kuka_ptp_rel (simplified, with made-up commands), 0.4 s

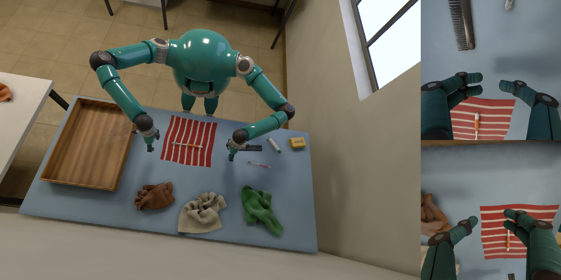R joints 136 63 -111 95 -64 73 50, 529 -181 152, -1 0 -100, -100 -1 1, 45, tips 0 -32 145, 12 30 146, -12 30 146. L joints 84 70 -54 109 -93 93 60, 486 238 67, 0 -1 -100, 100 5 0, 25, tips 0 21 129, 12 -20 131, -12 -20 131. Torso joints 412. Base. Camera 864 63 1117, -38 5 -92, -12 99 10

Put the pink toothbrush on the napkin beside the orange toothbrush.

R: PTP_REL {A1 -0.09, A2 -0.02, A3 -0.02, A4 -0.04, A5 0.00, A6 -0.05, A7 -0.04}
R: GRIP(44.6)
L: PTP_REL {A1 -4.43, A2 8.78, A3 1.56, A4 -4.70, A5 2.60, A6 -3.61, A7 -12.33}
L: GRIP(25.1)
